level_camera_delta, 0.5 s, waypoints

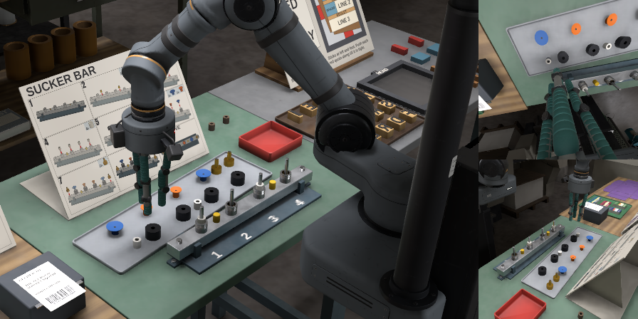R -131 927 1310, 1 100 0, 16 0 99, 30. Camera 1046, 3 53 85, 100 -5 0

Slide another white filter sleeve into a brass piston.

R472575499500500501500
